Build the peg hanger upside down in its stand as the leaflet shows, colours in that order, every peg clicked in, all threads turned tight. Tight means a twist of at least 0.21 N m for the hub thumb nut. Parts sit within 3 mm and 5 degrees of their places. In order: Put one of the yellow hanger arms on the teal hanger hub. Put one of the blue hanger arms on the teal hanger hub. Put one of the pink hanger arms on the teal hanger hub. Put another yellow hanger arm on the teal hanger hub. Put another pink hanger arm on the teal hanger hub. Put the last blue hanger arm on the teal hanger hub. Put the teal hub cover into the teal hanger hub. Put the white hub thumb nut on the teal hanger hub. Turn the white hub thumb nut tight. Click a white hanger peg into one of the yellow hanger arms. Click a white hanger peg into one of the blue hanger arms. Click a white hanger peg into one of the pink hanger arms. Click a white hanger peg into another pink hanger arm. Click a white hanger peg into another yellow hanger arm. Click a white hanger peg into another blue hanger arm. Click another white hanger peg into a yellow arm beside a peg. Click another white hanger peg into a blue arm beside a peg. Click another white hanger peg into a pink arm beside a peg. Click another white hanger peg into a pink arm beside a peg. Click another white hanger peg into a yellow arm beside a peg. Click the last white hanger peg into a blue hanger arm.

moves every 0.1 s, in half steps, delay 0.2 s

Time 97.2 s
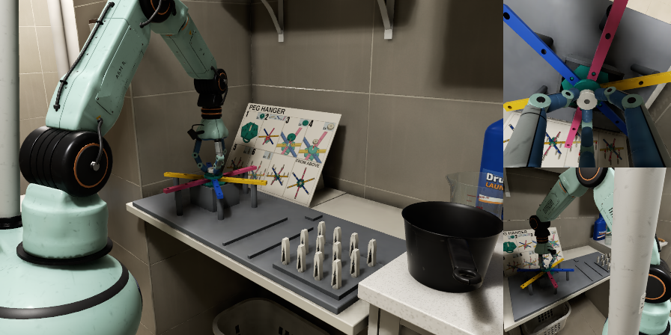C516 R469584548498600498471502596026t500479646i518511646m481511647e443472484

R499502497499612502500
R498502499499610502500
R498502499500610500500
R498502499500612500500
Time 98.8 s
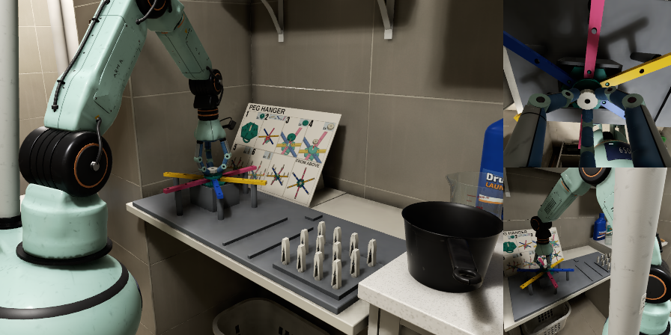C516 R469585548503600502511502401026t500479646i519511646m482511646e441470482

R499502502500516500500
hold
hold
Rt500503499i496499499m503498499
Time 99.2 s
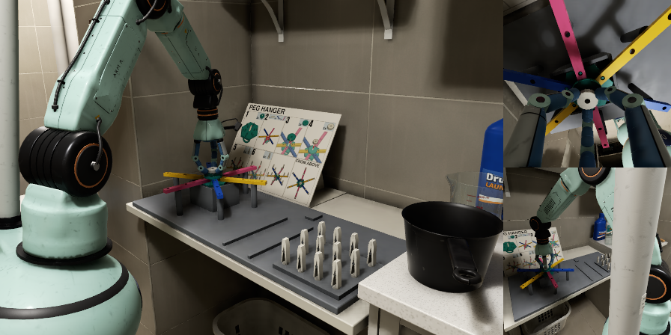C516 R469585548503600501490502401028t500478646i520511646m482512647e441471482

Rt500499500i499500500m501500500
Rt500498500i502501500m498501500
Rt500496500i503502500m497502500
Rm497501500
Rt500498500
Rt500499500m498501500
Rm498501500
Rt500499500
R500500500500498500500i501501500m499500500
R500500500500486500500
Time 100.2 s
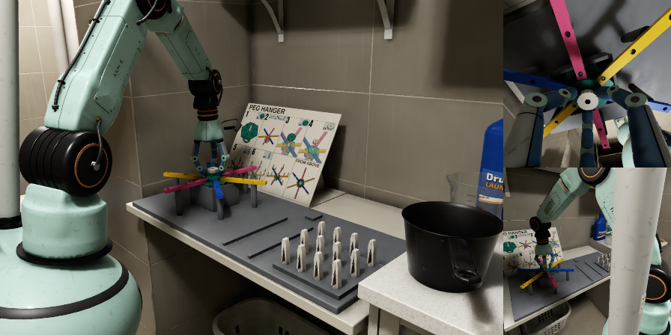C516 R469585548503600502490502401035t500475646i522513646m478513647e441471482

R500500500500464500500
R500498500500436500500
R500498500500406500500
R501500498500388500500
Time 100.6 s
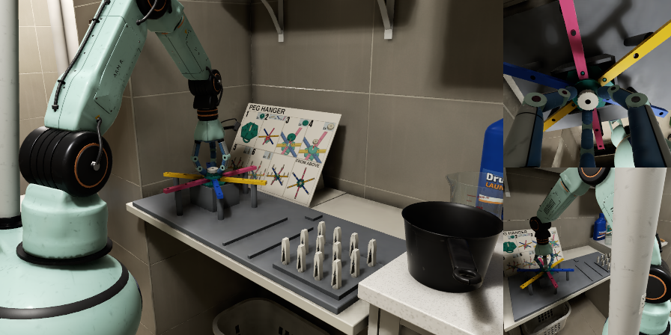C516 R469585548503600502509502400037t500474646i523513646m477513647e441471482

R501500498500384500500
R500500500500382500500
R500500500502382501500
R501500498501384503500
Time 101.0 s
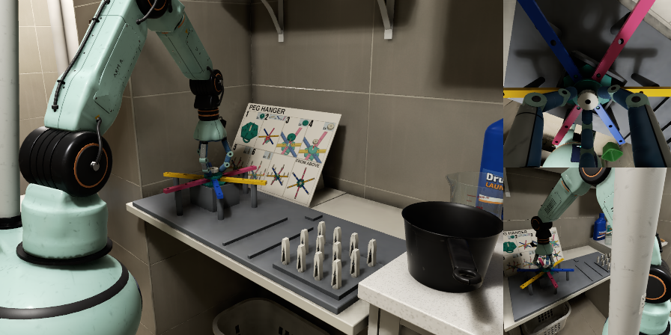C516 R469585548501600503580501440037t500474646i523513646m477513647e442470481

R501498498500382500500
R500500500500382500500
R500500500500384500500
R503500499500382500500
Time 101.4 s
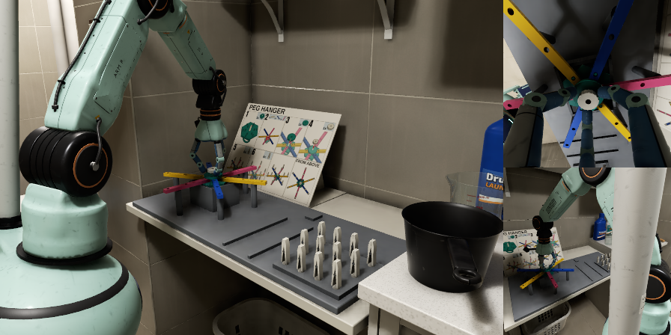C516 R469584548498600503597501523037t500474646i523513646m477513647e442471482

R503498499500384500500
R500498500500384500500
R499500502500382500500
R502500501500382500500
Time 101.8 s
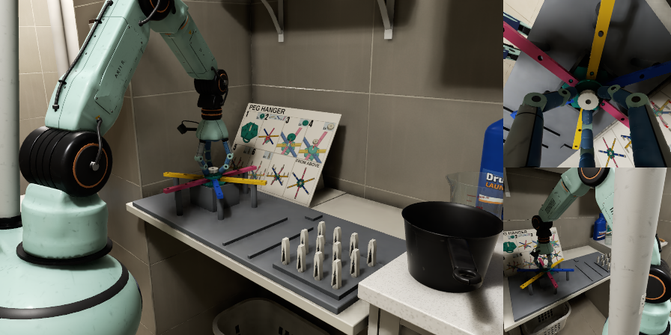C516 R469584547497600500544502590037t500474646i523513646m477513647e443472483

R502500501500382500500
R500500500500382500500
R500500500500384500500
R500498500500384500500
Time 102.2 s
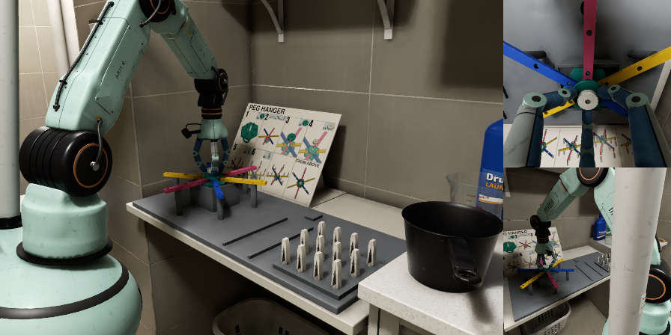C516 R469584548498600497457502590037t500474646i523513646m477513647e443472484

R502498501500382500500
R499500502500382500500
R499500502500382500500
R500500500500384500500
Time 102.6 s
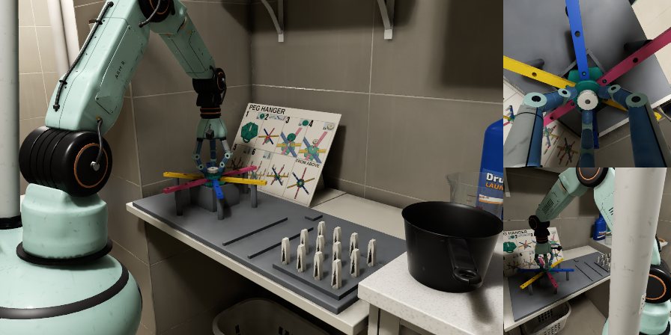C516 R469584548501600496403502524037t500474646i523513646m477513647e442472484

R500500500500382500500
R500498500502390501500
R500498500502404501500
R500500500500432500500
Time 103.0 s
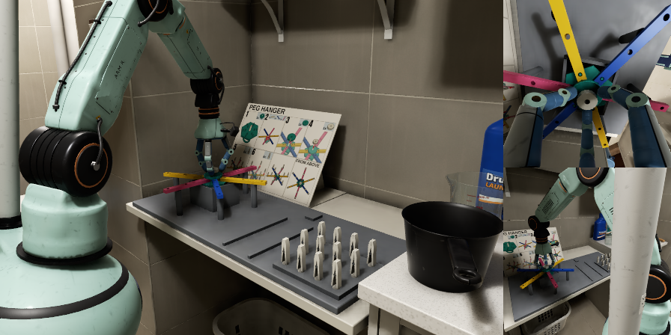C516 R469584548503600498419501441037t500474646i523513646m477513647e441471483

R500500500500470500500
hold
hold
hold
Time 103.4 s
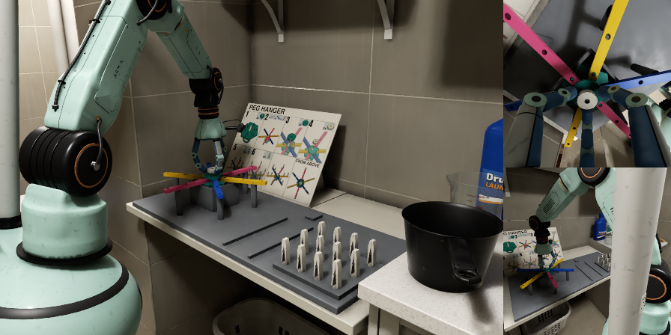C516 R469584548503600500449502414037t500474646i523513646m477513647e441471482

Rt500511500i491494500m510494500
hold
Ri490494500m506496500
Rt500499498i499500498m503498497
Rt500501497i496498496m506496495
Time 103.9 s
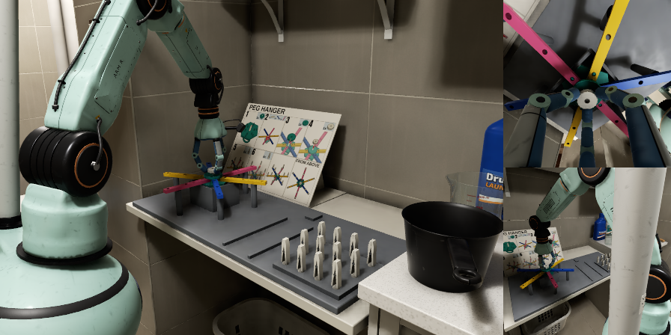C516 R469584548503600500448502414027t500480647i519511647m481511648e441471482

hold
R500500500500502500500m505497497
R500500500500506500500i496499498
R500500500500524500500
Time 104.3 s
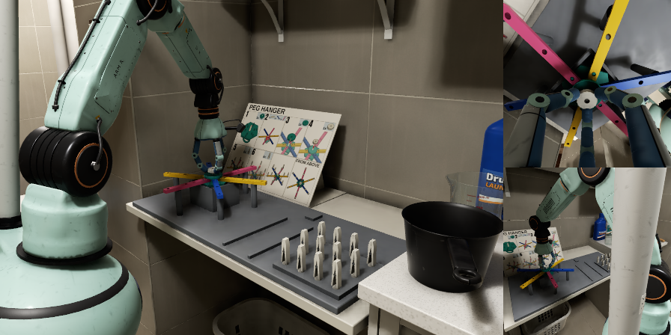C516 R469584548503600500448502414027t500479646i519510646m482511646e441471482

R500500500500552500500
R500498500500580500500m504496498
R500498500498600499500
R500500500498612499500
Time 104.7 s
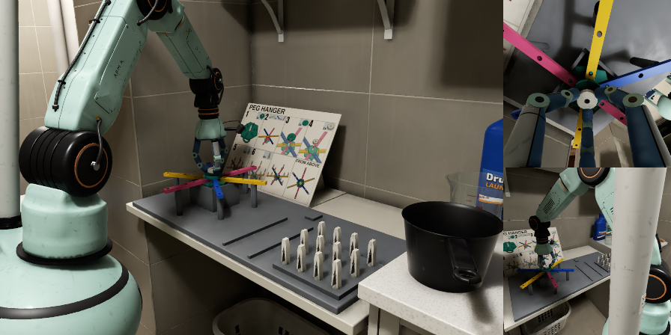C516 R469584548503600499427502432027t500479645i519510645m482511646e441471483

R502500501500614500500
R503500499500616500500
R501500498500614500500
R500500500500614500500
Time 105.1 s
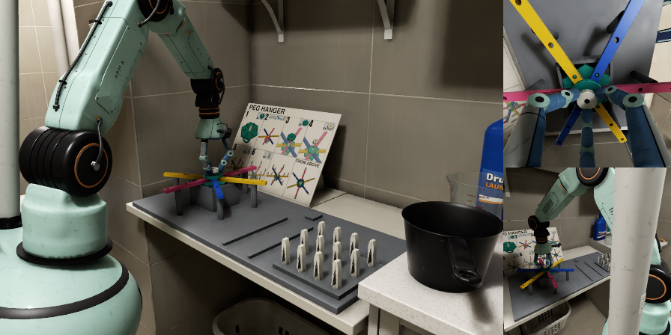C516 R469584548501600497400501509027t500479645i519510645m481511646e442472484

R500500500498616499500
R500500500498614499500
R501500498500616500500m504496498
R499498497500616500500
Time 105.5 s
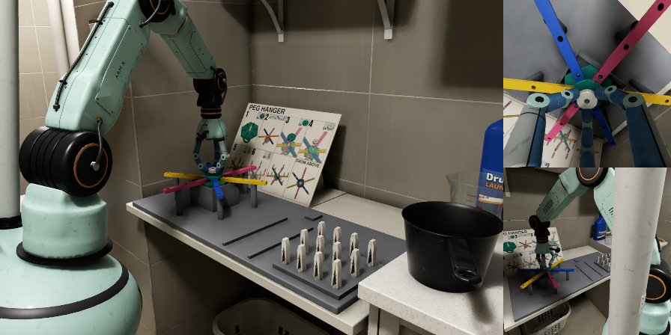C516 R469584548499600497442502582027t500479645i519510645m481511646e443472484

R498498499500614500500
R500500500500614500500
R500500500500616500500i496500499
R498500499500616500500
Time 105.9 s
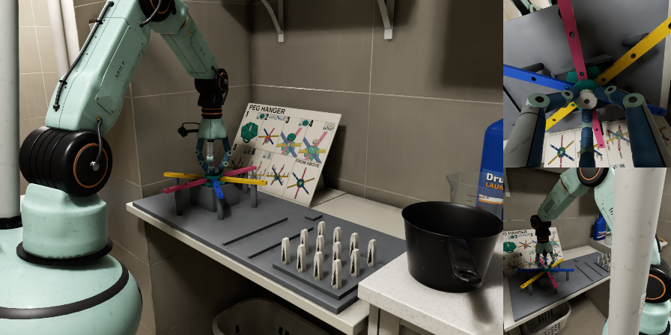C516 R469584548497600499525502597027t500479645i519510645m481511646e443472483

R498500499500616500500m504495498
R498500499500616500500i496499499
R498500499500616500500
R498500499500614500500
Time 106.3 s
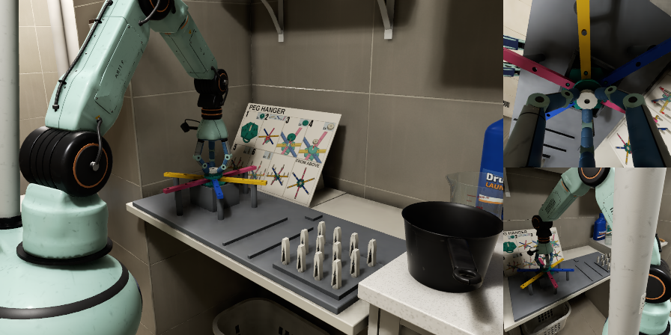C516 R469584548497600502590502543027t500479645i519511646m481511646e442471482

R498500499500616500500
R500500500500616500500
R500500500500616500500
R499500502500616500500
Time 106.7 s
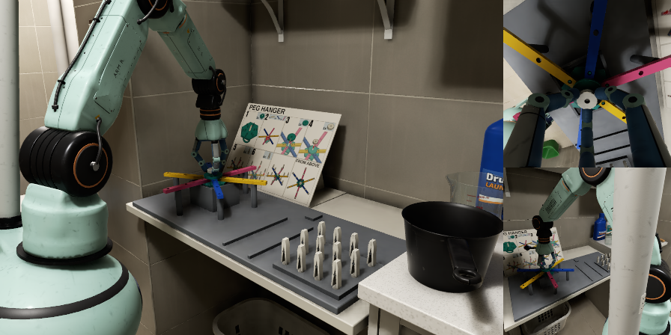C516 R469584548500600504591502459027t500479645i519511646m481511646e442470481

R499500502500614500500m504496498
R500500500498608499500
R500500500498594499500
R499500502500566500500t500503499
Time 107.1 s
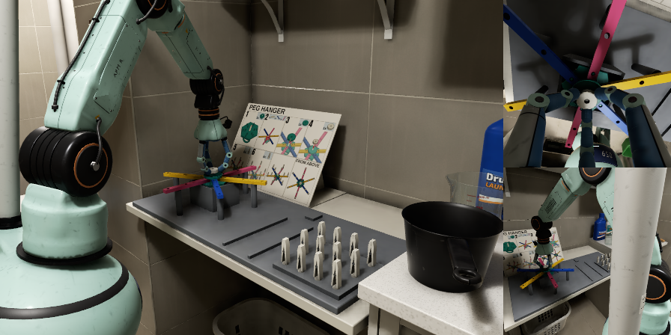C516 R469584548502600503528502404027t500479645i519510646m481510646e441470482

R500498500500530500500
hold
hold
R500500500t500502500i497499499m503497499
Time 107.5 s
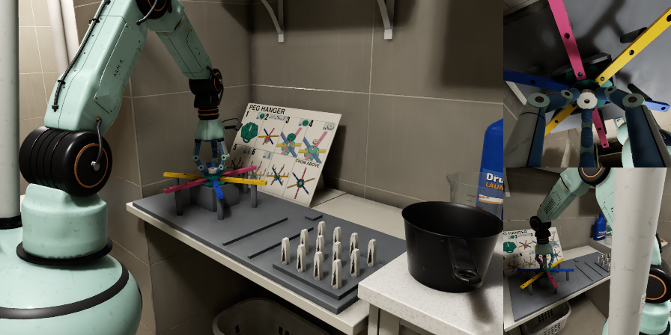C516 R469584548503600501489501401027t500479645i519510646m481510646e441471482

Rt500501500i499500500m501499500
Rt500499500i501501500m499501500
Rt500497500i503502500m497502500
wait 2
Rt500498500m498501500
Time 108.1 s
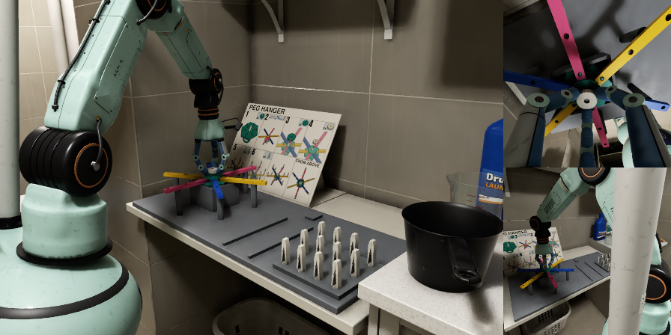C516 R469584548503600501489501401031t500477646i521511646m479512646e441471482

Ri501501500
Rt500498500
Ri501501501m499501500
R500500500500494500500t500499501
R500500500500476500500
R500500500500452500500
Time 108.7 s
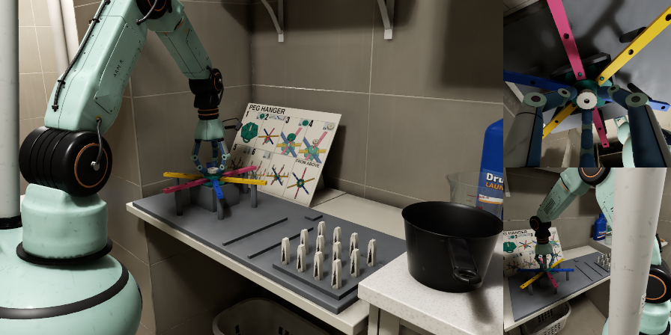C516 R469584548503600501490501401037t500473646i523513646m477513646e441471482

R500500500500420500500
R500500500502396501500
R500500500502384501500
R498500499500382500500
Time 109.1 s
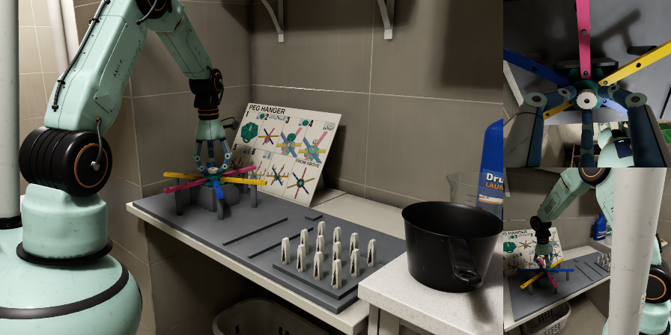C516 R469584548502600503544502410038t500473647i523513647m476514646e441470482

R500500500500382500500
R500500500502382501500
R501500498502382501500
R501500498500382500500
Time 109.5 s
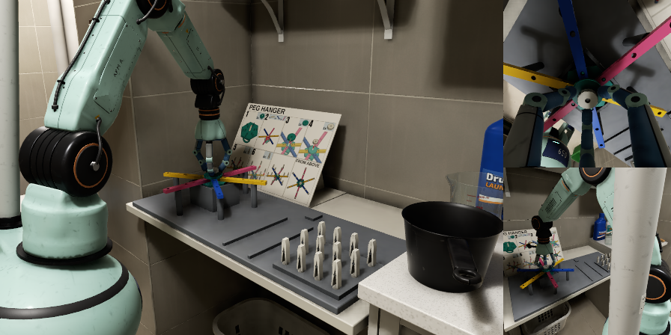C516 R469584548500600503594501467038t500473647i523513647m476514646e442470481

R500500500500384500500
R500500500500382500500
R502500501500382500500
R503500499500382500500
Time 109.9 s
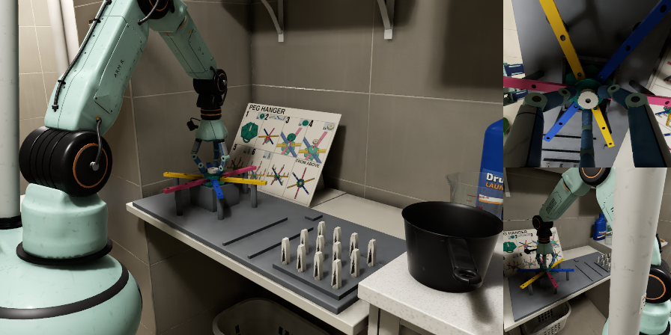C516 R469584548497600502585501553038t500473647i523513647m476514646e443471482

R500500500500384500500
R500500500500384500500
R500500500500382500500
R502500501500382500500
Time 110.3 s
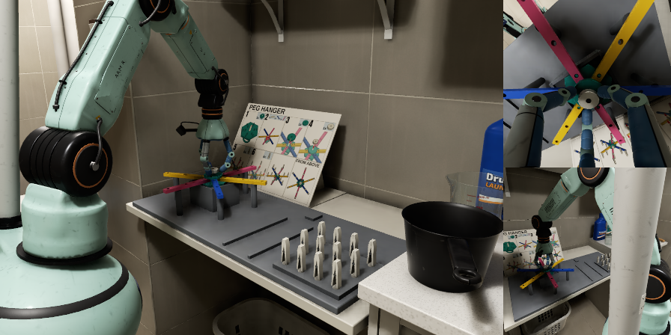C516 R469584548497600499513501599038t500473647i523513647m476514646e443472483

R502500501500382500500
R499500502500384500500
R499500502500384500500
R500500500500384500500
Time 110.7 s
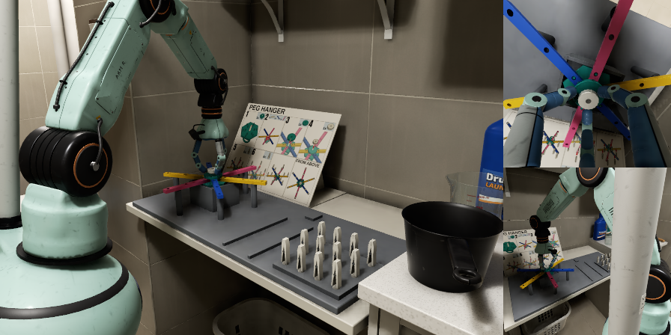C516 R469584548499600497431501573038t500473647i523513647m476514646e442472484

R500500500500382500500
R499500502500382500500
R497500501500384500500
R498500499502386501500
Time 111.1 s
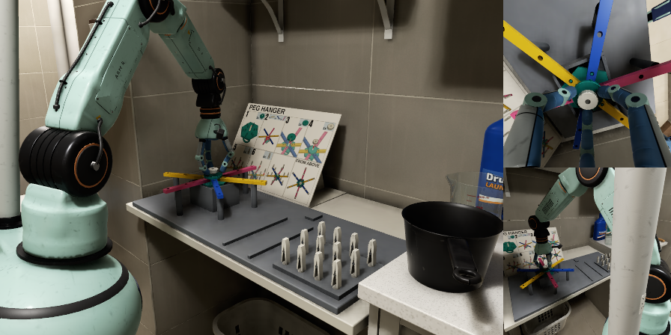C516 R469584548502600497400502492038t500473647i523513647m476514646e442472484

R500500500502398501500
R500500500500416500500
R500500500500452500500
R500500500500484500500
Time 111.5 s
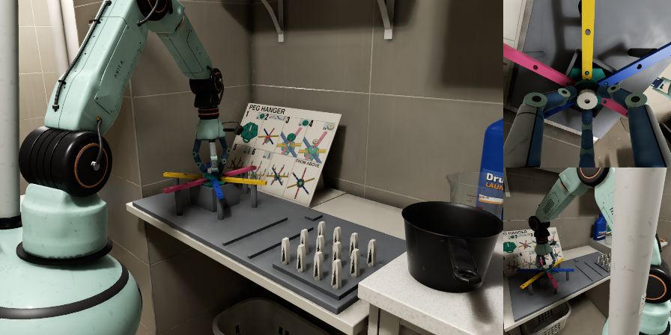C516 R469584548503600499436502423038t500473647i523513647m476514646e441471483

hold
hold
Rt500507500i494497500m505497500
Rt500512500i489494500m510494500
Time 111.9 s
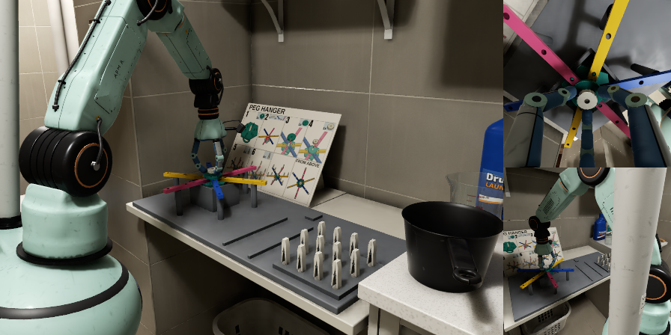C516 R469584548504600499448501415038t500473647i523513647m476514646e441471483

Rm510494500
Rt500502498i497498498m502499498
Rt500504496i495497495m506497495
hold
